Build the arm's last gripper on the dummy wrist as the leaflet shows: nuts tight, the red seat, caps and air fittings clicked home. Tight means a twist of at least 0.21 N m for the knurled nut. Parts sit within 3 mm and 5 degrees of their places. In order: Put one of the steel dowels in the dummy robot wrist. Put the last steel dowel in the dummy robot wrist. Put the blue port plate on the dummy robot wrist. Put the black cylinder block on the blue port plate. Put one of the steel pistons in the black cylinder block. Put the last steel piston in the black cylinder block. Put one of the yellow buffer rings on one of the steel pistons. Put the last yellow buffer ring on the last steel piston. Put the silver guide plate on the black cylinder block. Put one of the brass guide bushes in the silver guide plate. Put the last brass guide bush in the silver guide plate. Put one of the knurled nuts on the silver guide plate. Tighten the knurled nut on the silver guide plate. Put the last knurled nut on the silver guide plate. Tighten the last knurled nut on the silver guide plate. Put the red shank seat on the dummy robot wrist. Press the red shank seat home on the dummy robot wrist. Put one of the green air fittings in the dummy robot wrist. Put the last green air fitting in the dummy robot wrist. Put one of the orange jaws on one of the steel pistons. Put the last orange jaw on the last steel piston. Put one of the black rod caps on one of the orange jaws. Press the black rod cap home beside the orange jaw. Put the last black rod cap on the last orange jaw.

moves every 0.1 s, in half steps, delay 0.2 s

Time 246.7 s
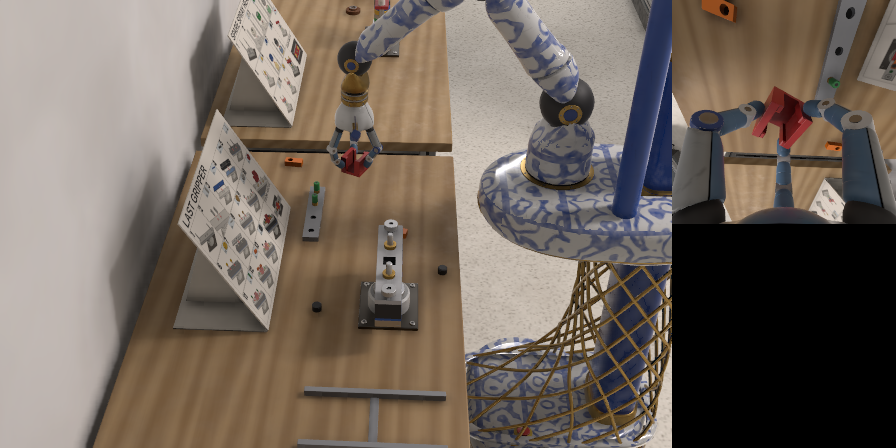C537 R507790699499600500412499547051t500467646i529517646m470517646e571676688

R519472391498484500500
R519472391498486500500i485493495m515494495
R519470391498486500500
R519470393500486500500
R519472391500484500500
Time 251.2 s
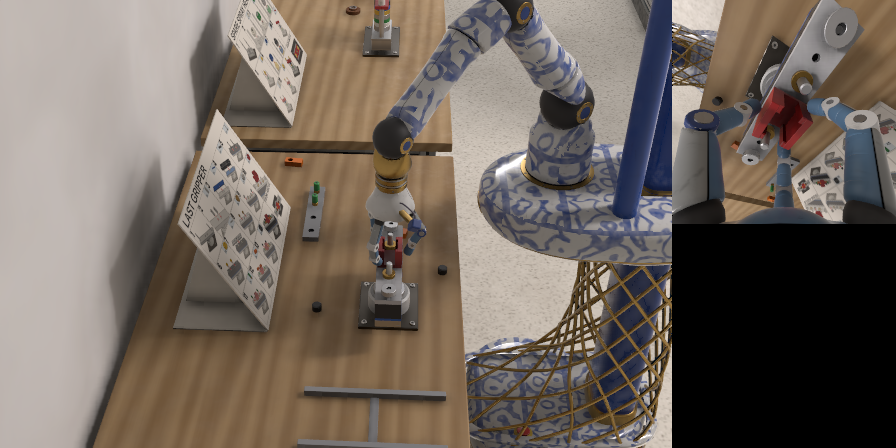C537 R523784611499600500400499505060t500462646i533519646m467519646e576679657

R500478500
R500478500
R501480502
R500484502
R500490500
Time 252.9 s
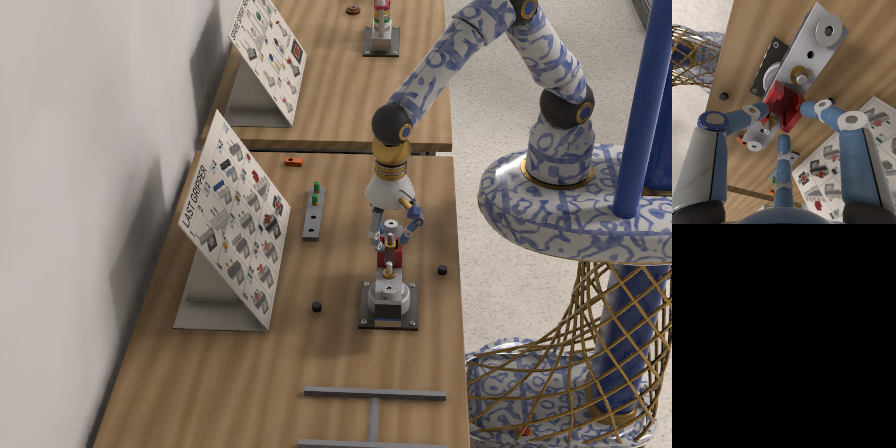C537 R523777611500600500400500506043t500471646i526515646m474515646e578677658

Rt500505498i494497498m506497498
Rt500501500i499499501m501500501
R500502500t500503499i497498499m503499499
R500508500t500498501i501501501m499500501
R500512500
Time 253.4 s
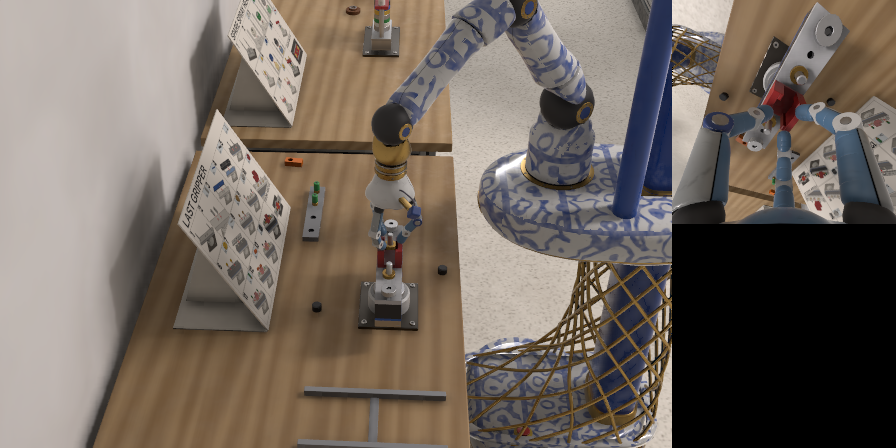C537 R523777611500600500400500506032t500477646i521512646m479512646e578677658

R500514500m499500501
R500518500t500497501i502501501
R500522500
R500522500
Rt500496502
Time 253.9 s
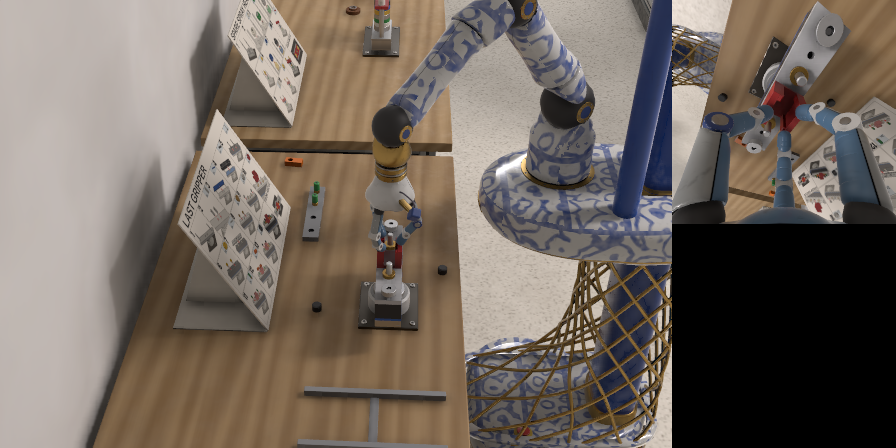C537 R523778611499600500400499506031t500477645i520512646m479513646e578677658

R500518500i503501501
R500510500t500495503i503501502m498500502
R500502500
R500494500t500494503i503501502
R502492500i503501501
R502494500t500498500i501500500
Rt500502498i499500499m501500499
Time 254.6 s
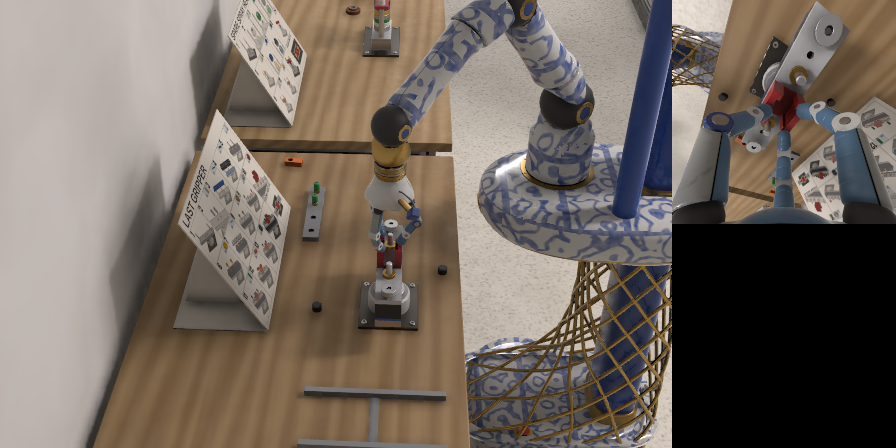C537 R523778611500600500400500506035t500474648i522513647m478512647e578677658

R500498500t500503498
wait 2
Rt500501500
R497492503500502500500t500499500i501501500m498501500
R495478511
R488480530
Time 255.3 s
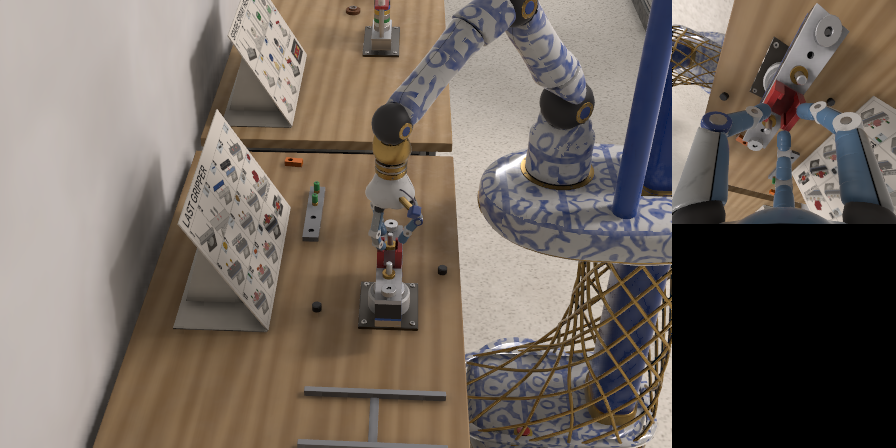C537 R523777611500600500400500506034t500475646i522513647m479512647e578677658

R482494555500502500500
R473510576
R468522587500504498500
R464528592
R463530596502504500500
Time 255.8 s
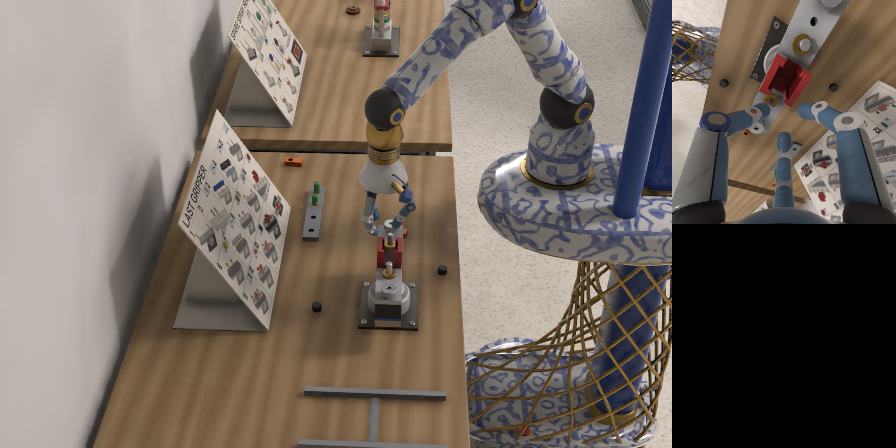C537 R519775622500600500400500507037t500473647i523514647m477513647e579675663

R465530596502504500500
R466530594500504500500
R466530594500504500500
R465532596502504500500
R465532596502504500500
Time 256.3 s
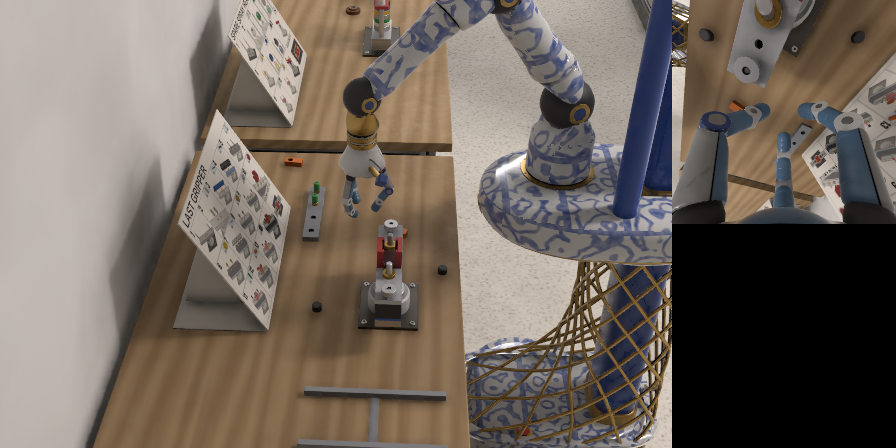C537 R509783647500600500401500511037t500473647i523514647m477513647e573676671

R464530594500504502500
R464530594500504502500
R466530594502504500500
R466530594502504500500
R464530594
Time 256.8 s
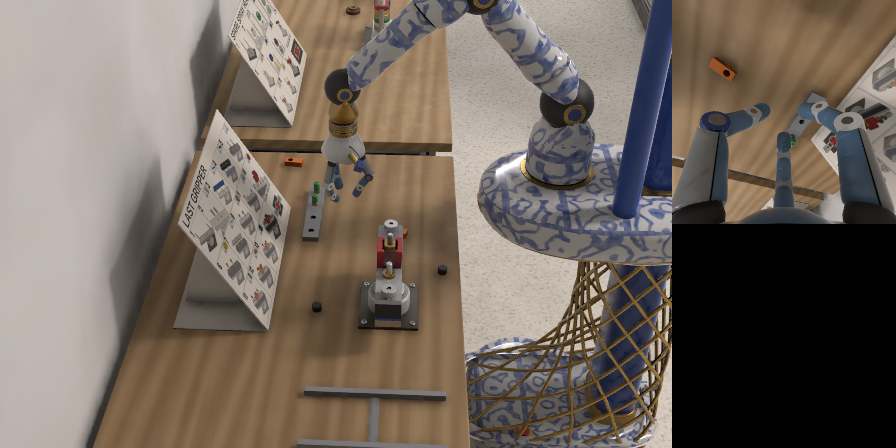C537 R500791672500600500401500515037t500473647i523514647m477513647e565680681

R464530592500504502500
R467530591
R471526581502504500500
R476520568502504500500
R481516551
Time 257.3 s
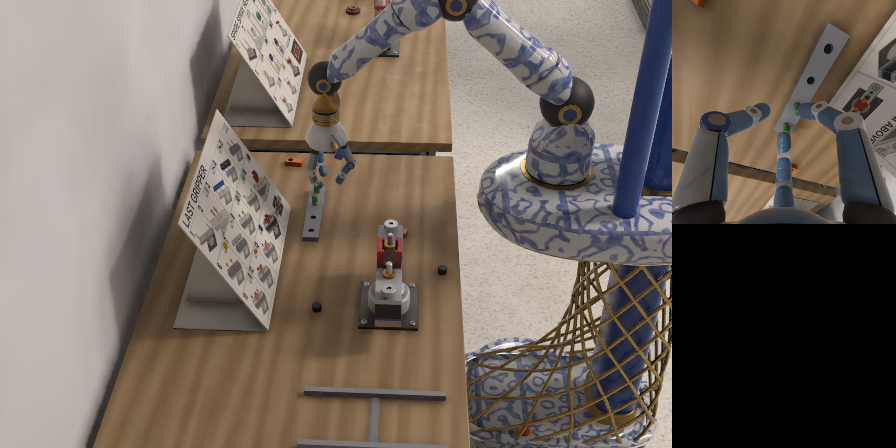C537 R490799697500600499402500518037t500473647i523514647m477513647e556689692

R487512536
R490506522
R496502509
R500500502
hold
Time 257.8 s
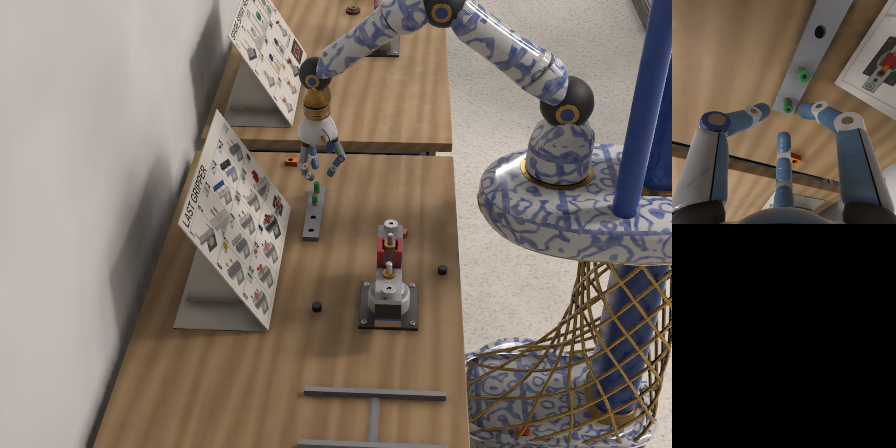C537 R486804710500600500402500520037t500473647i523514647m477513647e552695698

hold
hold
R499508498t500505500i495497500m504498500
R497516497500502500500
R497524497t500505500i495497500m504498500
R497528497t500505500i495497500m505497500
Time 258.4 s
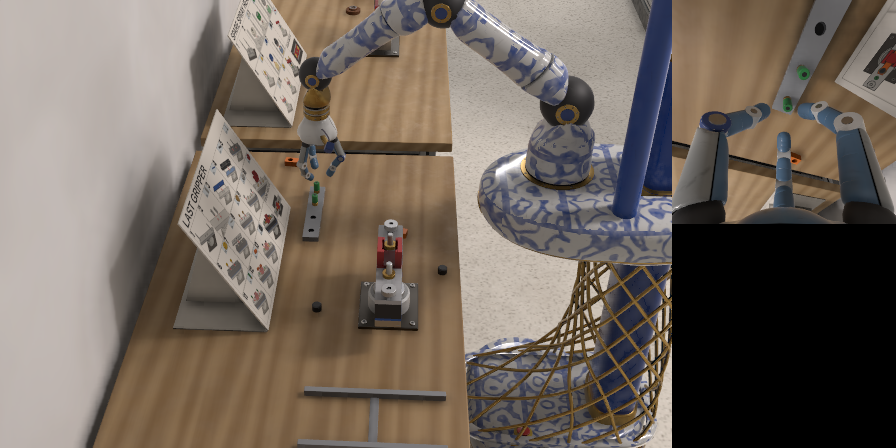C537 R485804710500600500402500520036t500474647i522513647m477513647e552695698

R499526498t500505500i495497500
R500520500t500505500i495497500m505497500
R502514500t500505500i495497500m505497500
R500508500t500505500i495497500m505497500
R500504500t500505500i495497500m505497500
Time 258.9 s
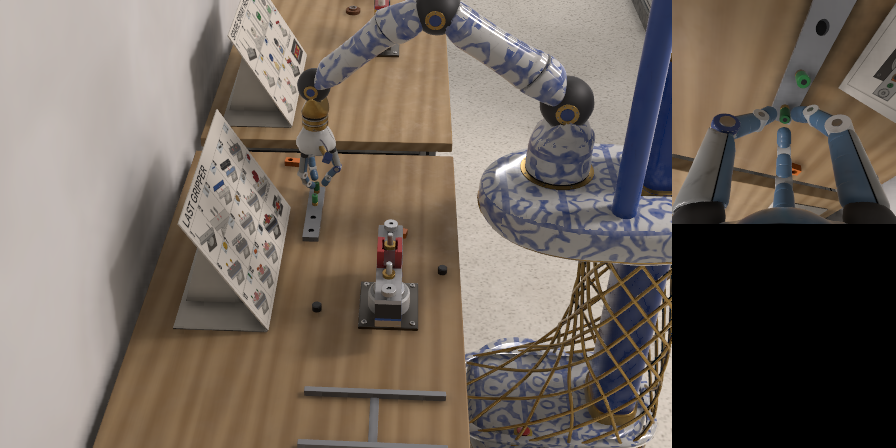C537 R485811709500600500402500520019t500483647i514509647m484509647e549699698

Rt500505500i499499499m503498500
Rt500504498i493496496m506497497
Rt500511494i483490489m516491490
Rt500518489i474485482m525486482
Rt500520487i473485479m526485480
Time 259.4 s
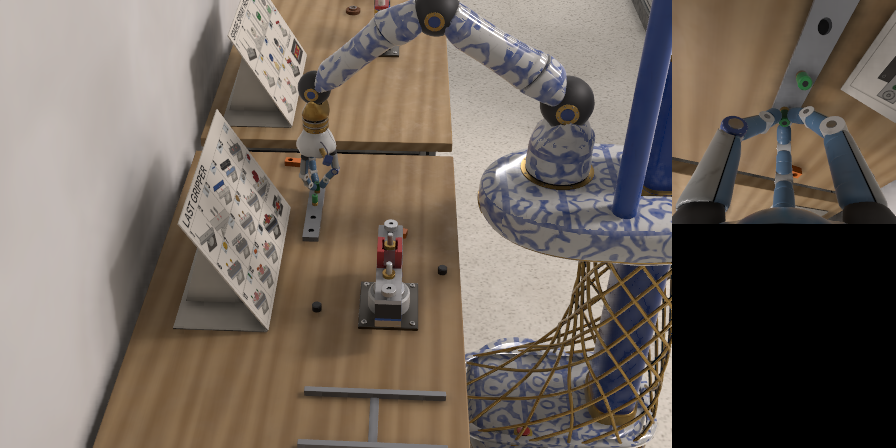C537 R485812710500600500402500520010t500488647i512507647m488507648e549700698

Rt500519488i474485480
hold
R500496500
R500480498
R504462493
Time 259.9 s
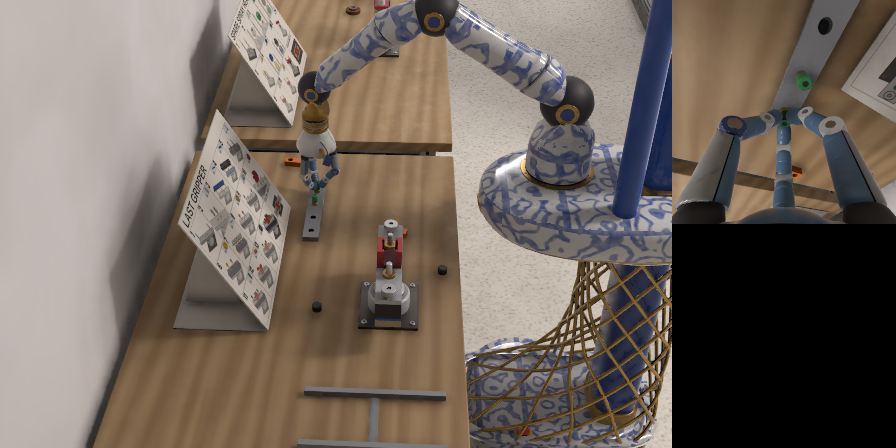C537 R485812710500600500402500520007t500489646i510506646m489506646e549700698

R515452473
R525450451
R537452429
R542456416
R545460410
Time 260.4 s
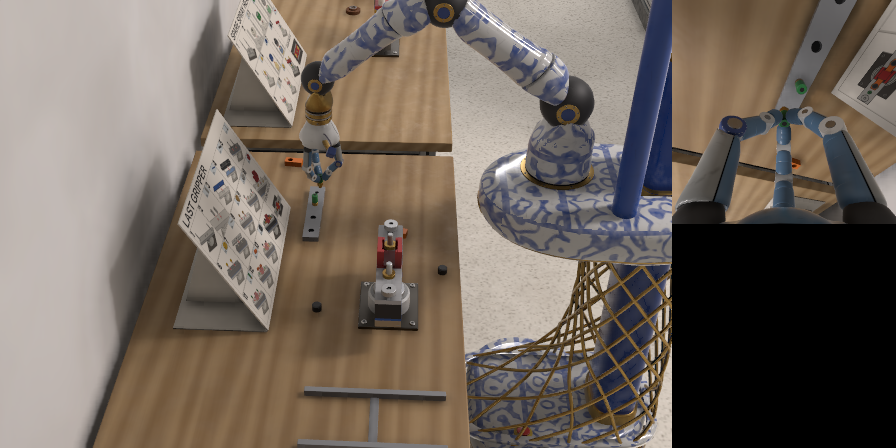C537 R487803704500600500402500520007t500489646i510505646m489506646e553692694

R545462410
R545464410i473486480
R546464409498500500500
R546464409
R546464409
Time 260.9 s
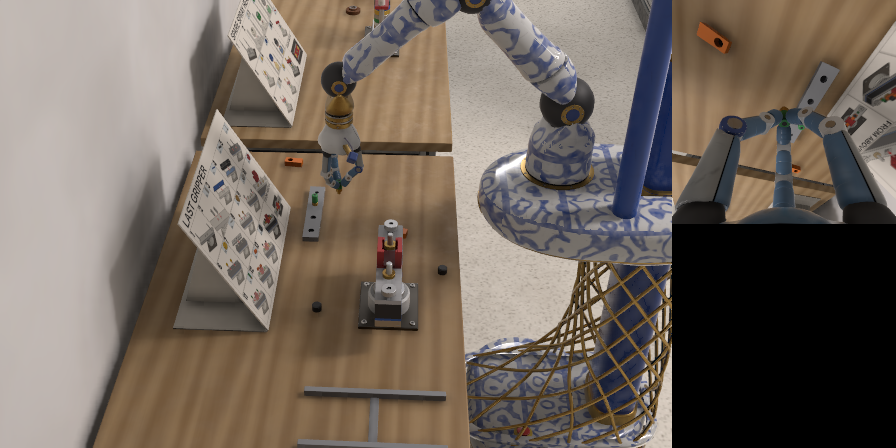C537 R499792681499600501402499520007t500489646i510506646m489506646e565680683

R546464409
R546464409
R546464409
R545466410
R545470410
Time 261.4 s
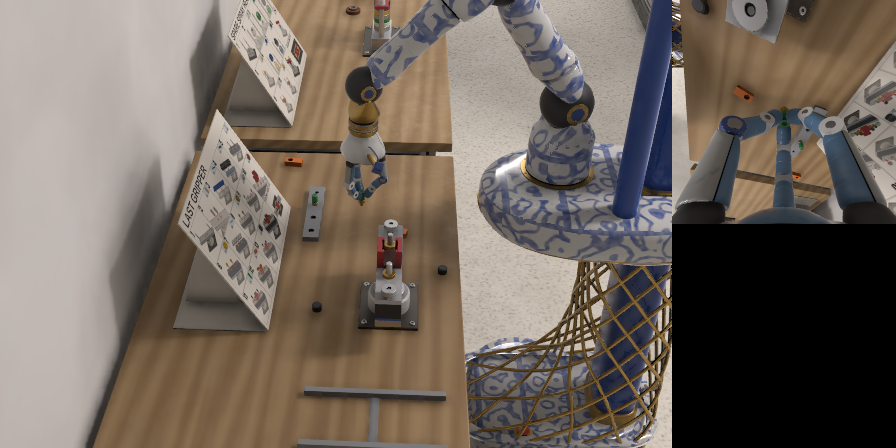C537 R512782656499600500402499520007t500489646i510506646m489506646e577673675

R543474414
R535488428
R528504445
R517518467
R507524489
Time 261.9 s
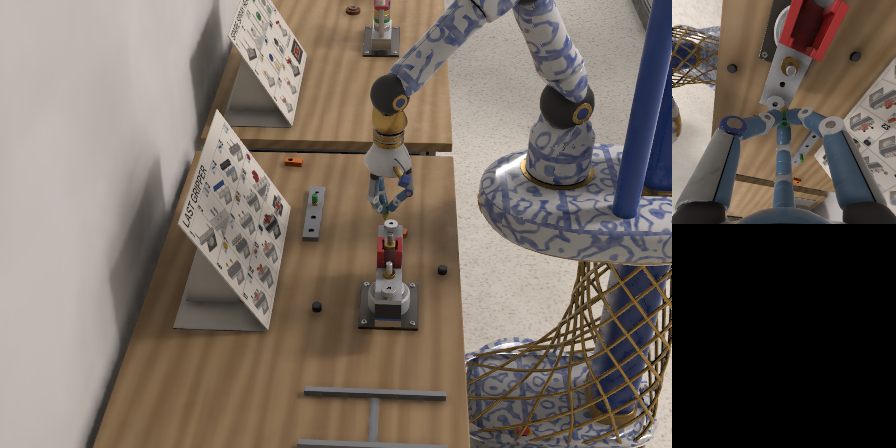C537 R523775634499600501402499520007t500489646i510506646m489506646e584671669

R500518500
Ri473487481m526487481
hold
hold
hold
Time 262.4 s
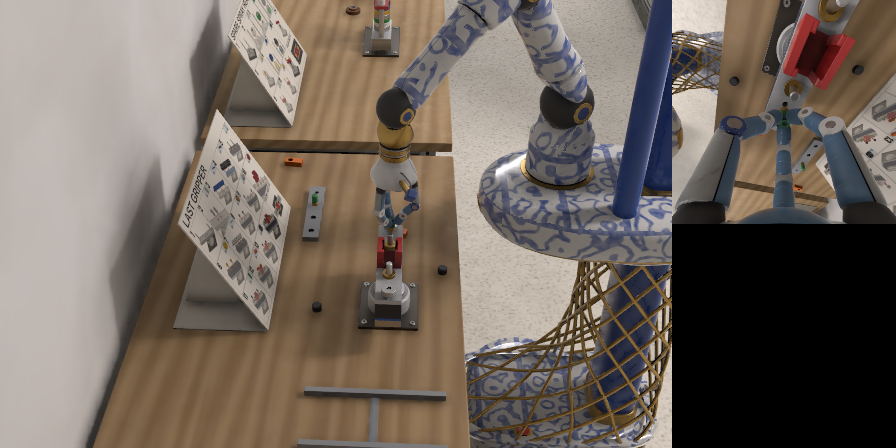C537 R525779629500600500402500520007t500489646i510506646m489506646e583672666

R500502500
R500504500
R498508500
R498510500502500500500
R498510500
R498508500
R498508501500500502500
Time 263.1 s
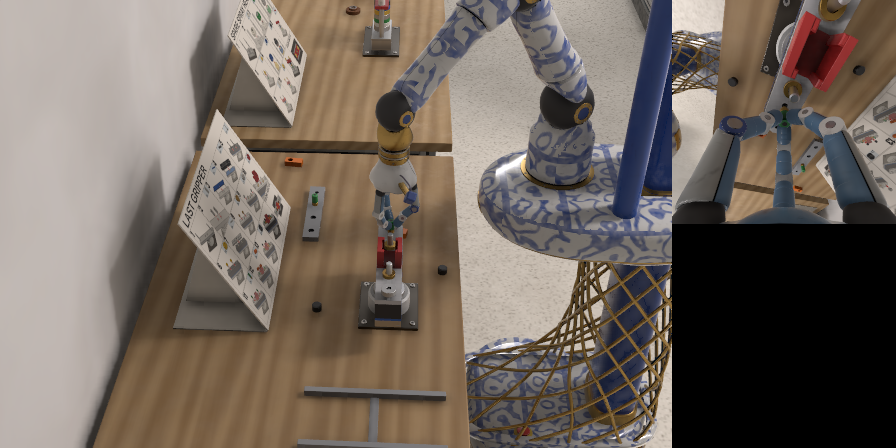C537 R525781629500600501402500520007t500489646i510506646m489506646e582672666

R500510502
R502510500
R500510500
R500510500
R500508500
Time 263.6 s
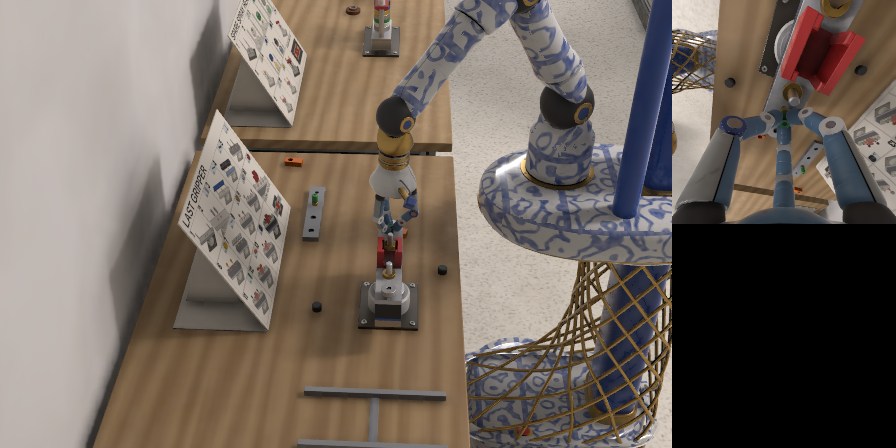C537 R525784629499600501402499520007t500489646i510506646m489506646e581673665

R500508500
hold
R500500500
hold
hold
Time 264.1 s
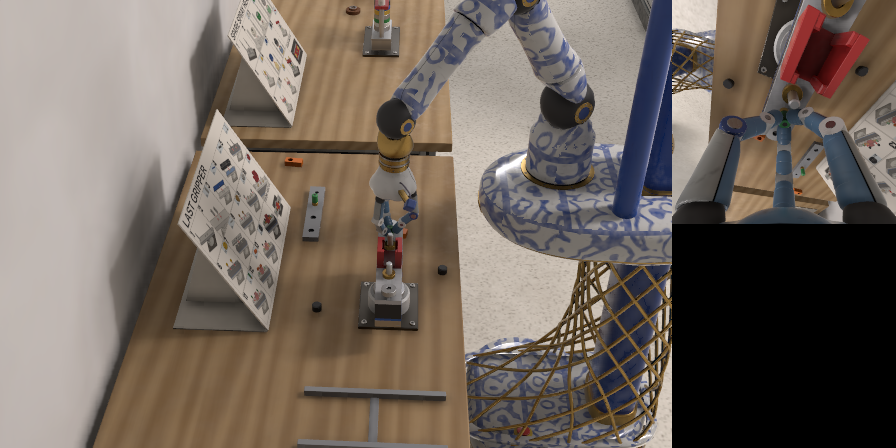C537 R525785629498600501402498520007t500490645i510506646m489507646e581673665

hold
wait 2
R500506500
R500510500
R500514500
R500518500
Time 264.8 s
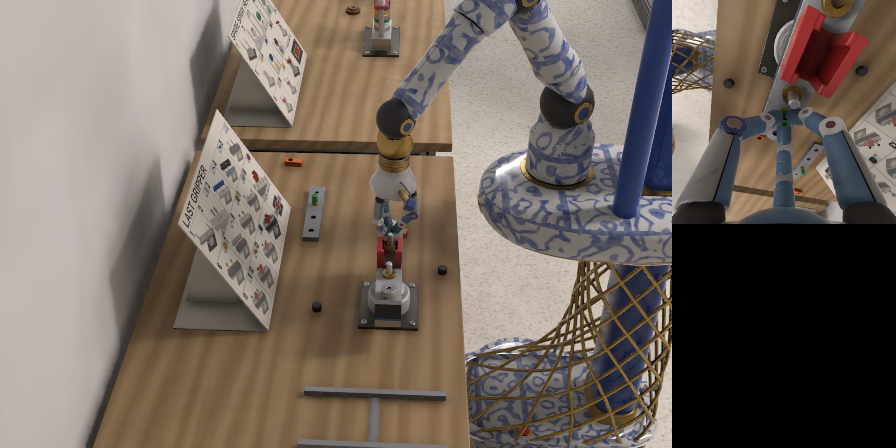C537 R525785629499600501402498520007t500490645i510506646m489507646e581673665

R500520500
R500522502i474485480m525485481
hold
hold
R500514500
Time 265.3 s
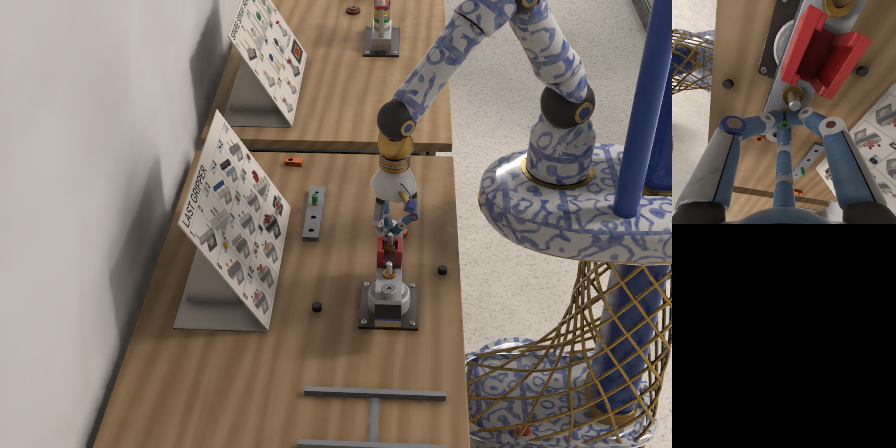C537 R525785629498600501402498520007t500490645i510506646m489506645e580674664

R500508500
R500504500
R500500500
hold
hold
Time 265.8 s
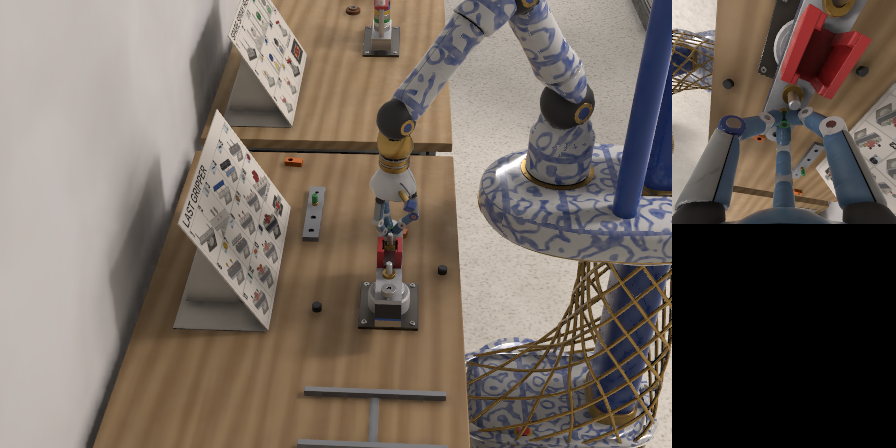C537 R525785629499600501402498520007t500489645i510505646m489506645e580674665

R500498500
R500496500
R500496500
hold
R500498500
R500502500
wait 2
Rt500510495i486492492m514492492
Rt500499500i499500500m501500500
Ri501500500m499500500
Rt500499500i501501500m499501500
Rt500499499i501501499m499501499
Rt500498500
Ri501501500m499501500
Rm499501500
hold
Rm498501501
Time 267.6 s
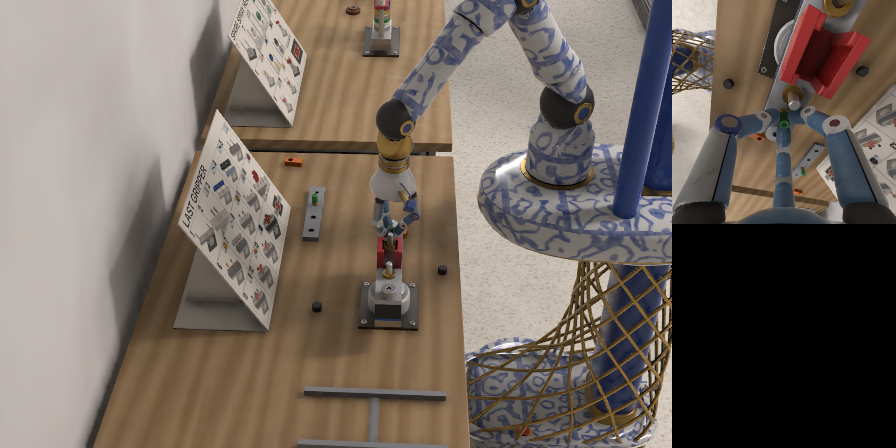C537 R525785629499600501402499520014t500485646i513507646m486507645e580674664

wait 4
R500500502
hold
hold
hold
R500482502t500495500i506503500m492504501
R496466507t500490500i510505500m486508501
R484470529t500490501i509505500m491505501
R470484554m497503501
R457504574m501500500
R450518584500500498500
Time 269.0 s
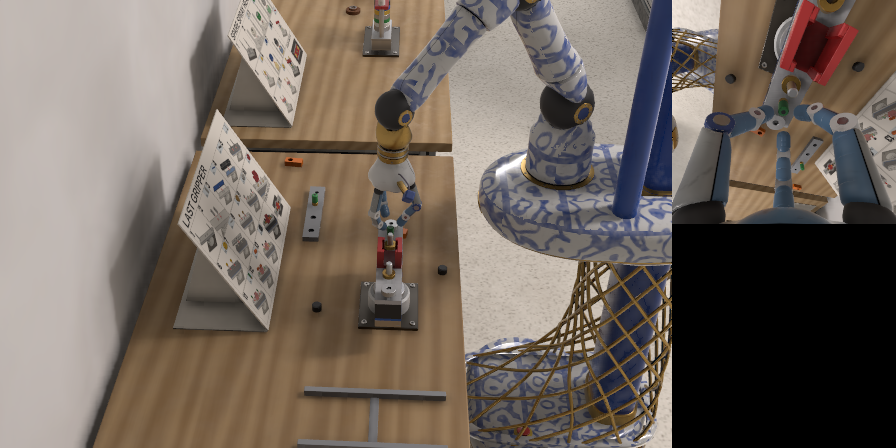C537 R523780632499600501402498520033t500477646i520511646m476513646e582672667

R449526588t500499500
R449528588500500500500
R449530586
R449530586
R449530588500498500500
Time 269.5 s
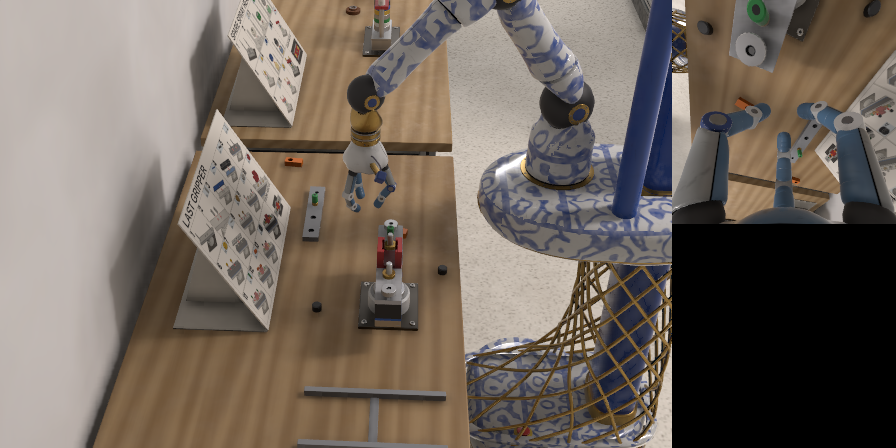C537 R512784651500600501402500520037t500474647i523513646m477513646e574675673

R449530588
R449530588
R449530586
R452530583
R456530577
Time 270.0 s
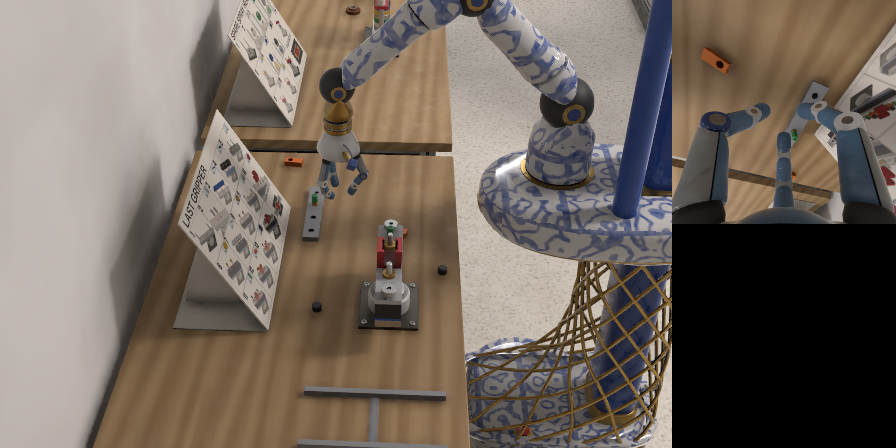C537 R497793677500600500402500519037t500474647i523513646m477513646e563682682

R462528567
R470528552
R481526532
R490522514
R497514505
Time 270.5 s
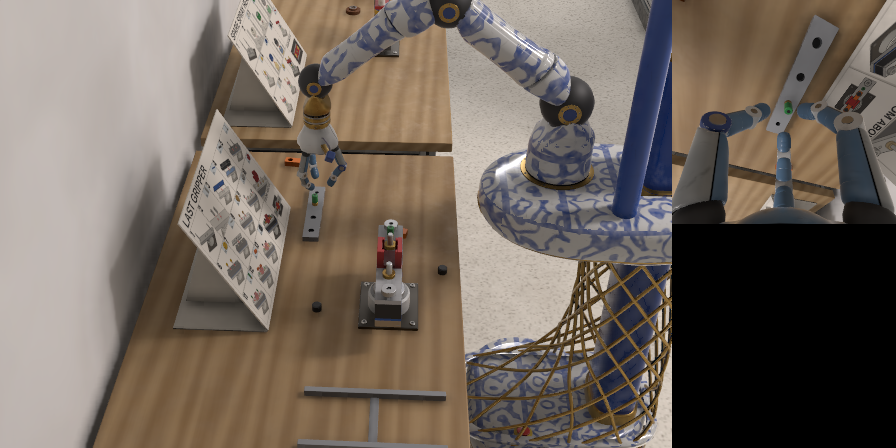C537 R486801696500600500402500519037t500474647i523513646m477513646e553692691

R500504502500500500500
hold
hold
R500500500
hold
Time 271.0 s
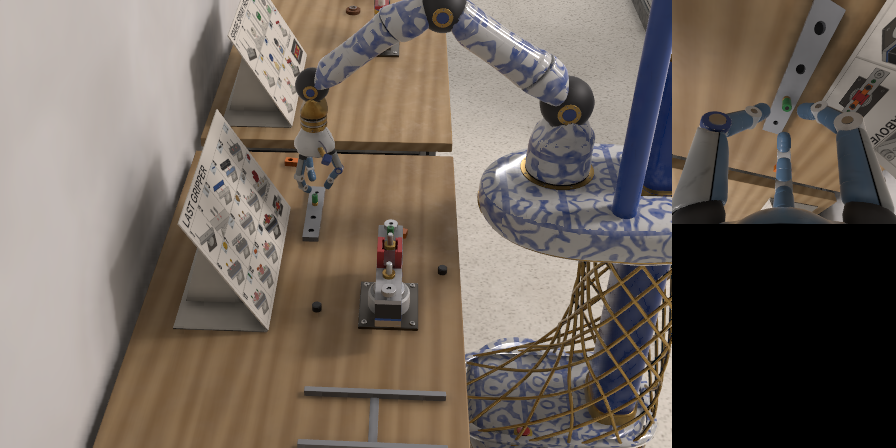C537 R484804698500600500402500519037t500474647i523513646m477513646e551695692

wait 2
R499512498t500505500i496498500m504498500
R497524495502498500500
R497530495t500505500m504498500
R499530498t500505500i496498500m504498500
R500522500t500505500i496498500m504498500
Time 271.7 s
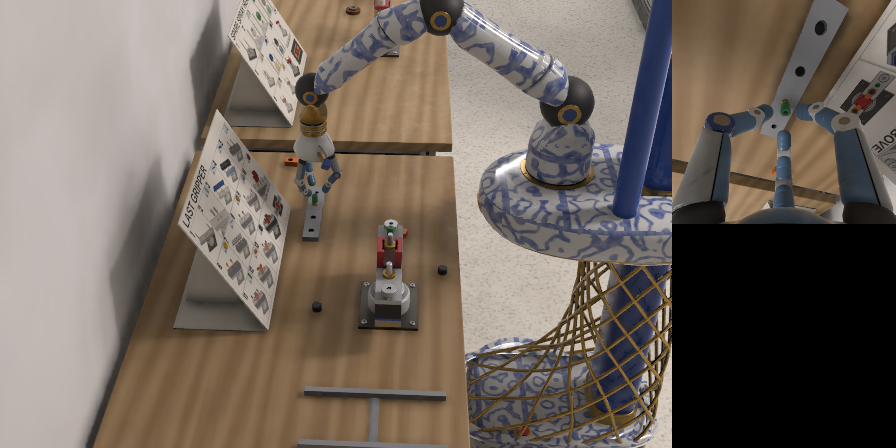C537 R484807697500600500402500519029t500478647i520511646m480512646e550696692

R500514500t500505500i496498500m504497500
Rt500505500i496498500m504497500
R500502500t500505500i496498500m504497500
Rt500505500i496498500m504498500
Rt500505500i496498500m505498500
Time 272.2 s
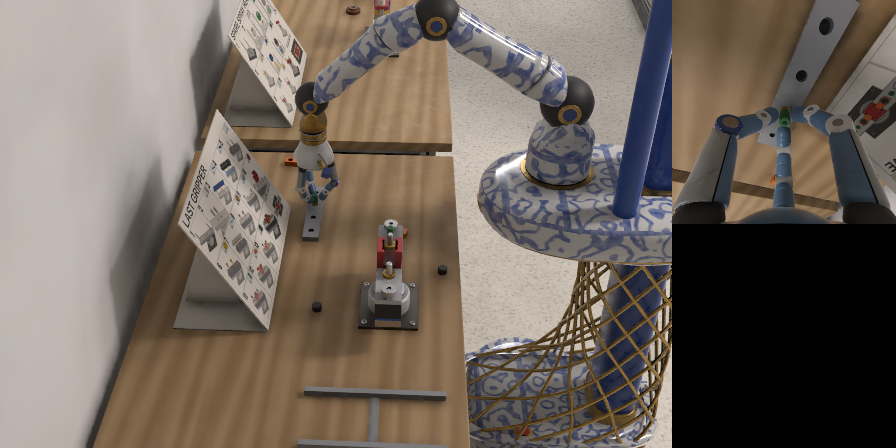C537 R484812697500600501402500519016t500485647i515509646m485508647e548699692

Rt500501500i498499500m505498500
Rt500505498i494496497m506497497
Rt500512493i484491490m515491490
Rt500516491i480489487m518489487
R500496498
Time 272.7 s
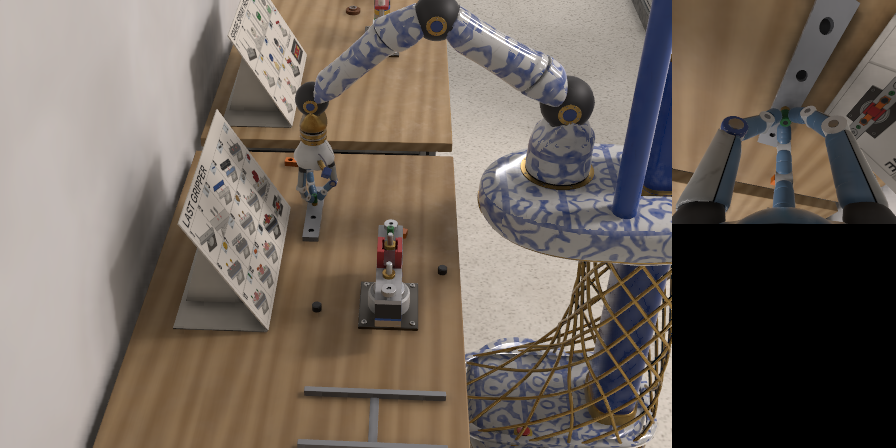C537 R484812697500600501402500519010t500489647i512507647m489507647e548699692

R504482493t500514492i482490488
R507464481500498500500
R515456458500496500500
R525456436500494500500
R531454419500494500500
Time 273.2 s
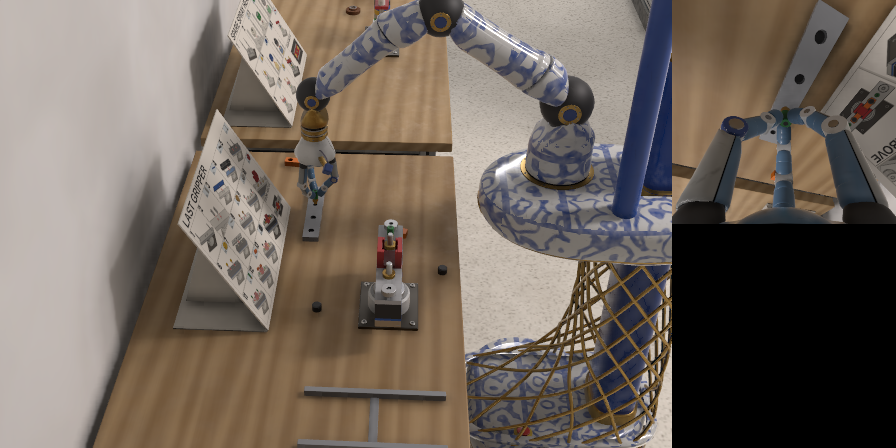C537 R485807694500600501402500518008t500490646i512507646m489506646e550696691

R533454409500494500500
R535456404500494500500t500516490i479488486m520489486
R537456402499494498500t500518489i477487484m522487484
R537456402499492498500i476487483m523486483
R535458402500492498500t500519488i475486482m524486482
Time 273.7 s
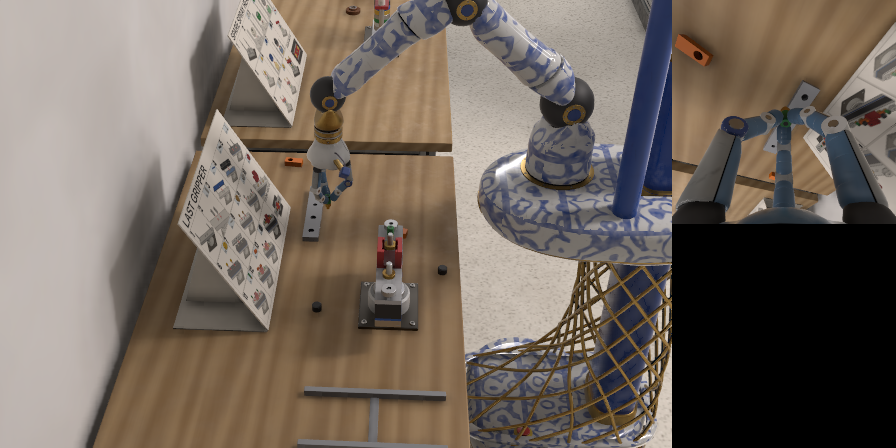C537 R493795671499600501401499512007t500490646i512507646m490506646e559686680

R535456402500494500500
R538456400498494500500
R537458402498494500500
R535458402500494498500
R535458402500492498500
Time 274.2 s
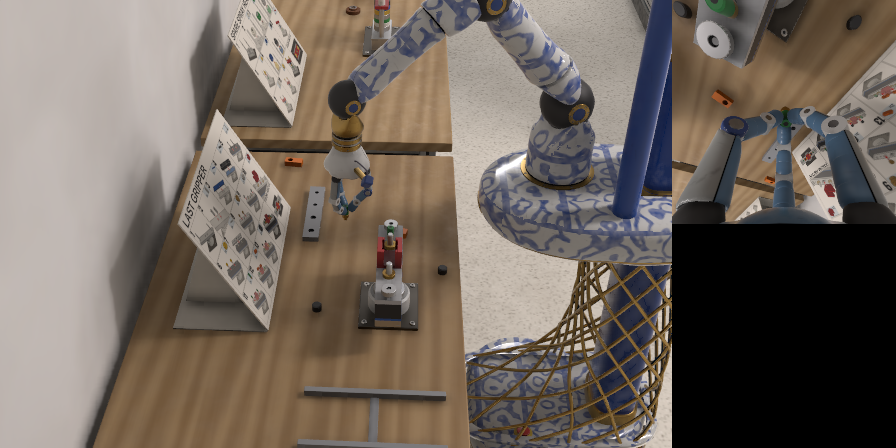C537 R502785647499600501400499506007t500490646i511507646m490506646e569679671

R535456402498492500500
R535456404498494500500
R537458402500494500500
R538460400500492500500
R538466400498492500500
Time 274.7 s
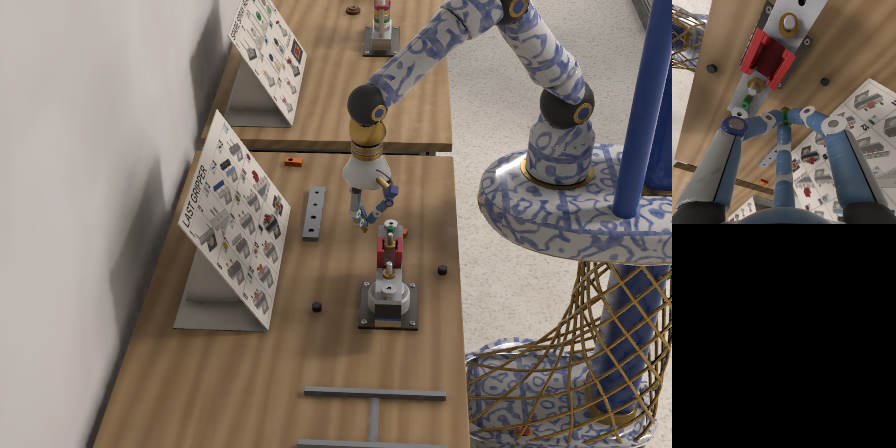C537 R513772619499600501400499500007t500490646i511507646m490506646e575678662

R535488404498494500500
R530512413500494500500
R521540443
R508558477498496500500
R501554496498498500500
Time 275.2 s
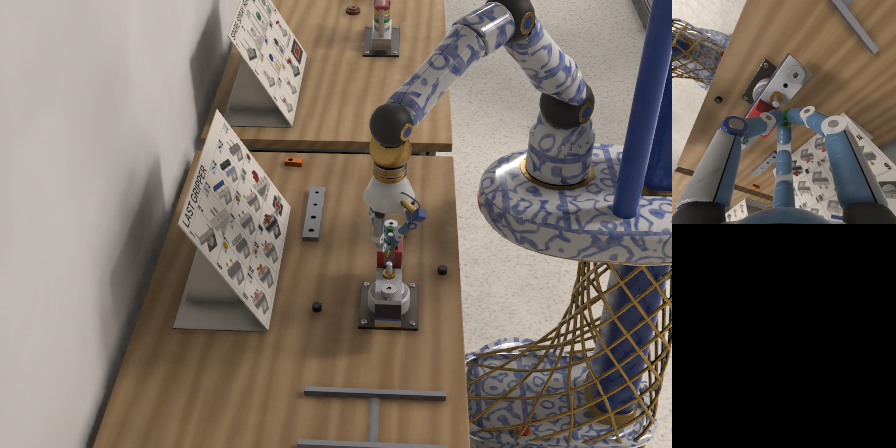C537 R522769594500600501400500493007t500490646i511507646m490506646e576681651

R500538502
R502520500
hold
hold
hold
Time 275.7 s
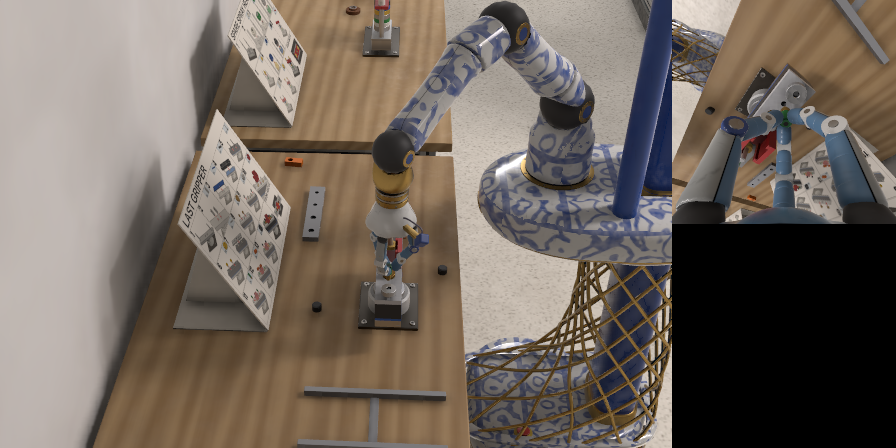C537 R523779592500600501400500492007t500490646i511507646m490506646e574685648

hold
R500502502
R500506502
R501508502500500502500
R502508500
R502508500501500502500
R502510500
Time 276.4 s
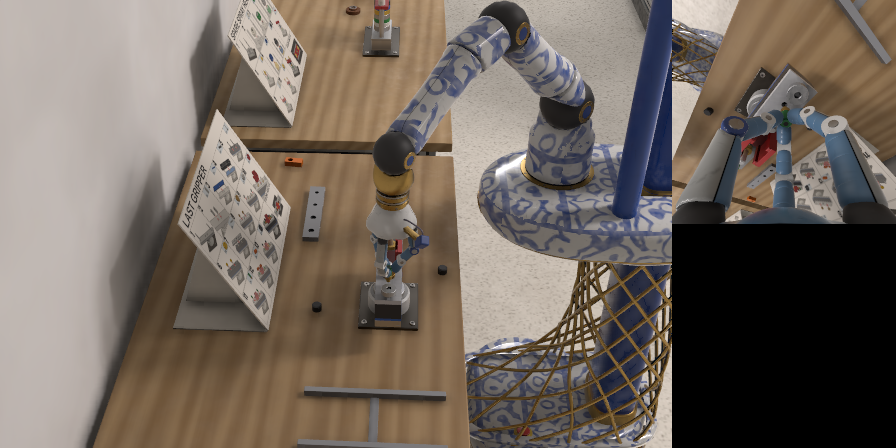C537 R523781593499600500400499492007t500490646i511507646m490506646e574685648

R502510500t501518489i474487481m524485481
R500508502
R500508502
R500510500
R500510500
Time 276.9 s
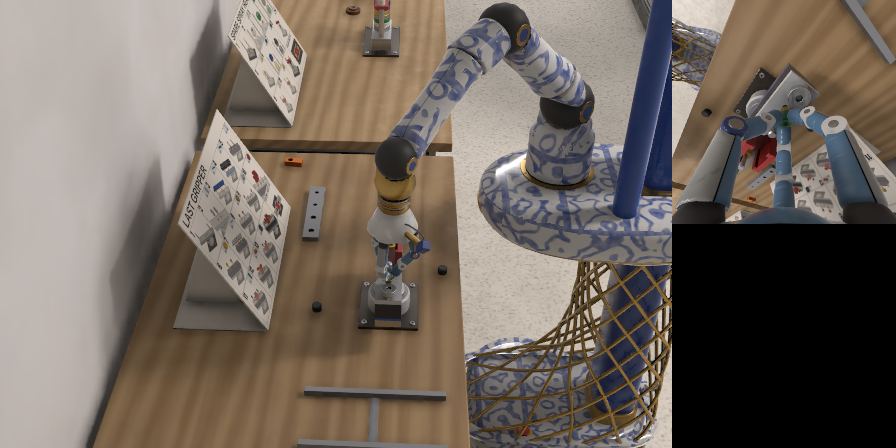C537 R523783593498600501400498492007t500490646i511507646m490506646e574686647

R500510500
R500508500
hold
hold
R500510500
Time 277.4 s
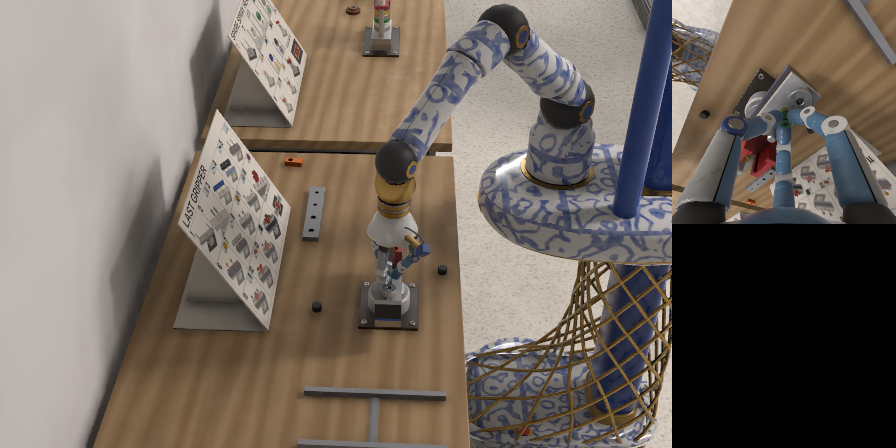C537 R523785593498600501400498492007t500490646i511507646m489506646e573686647

R500516500
R500520500
R500522500t501518489i475487482m524486482
R500524500t500519489i476486483
R500526502
hold
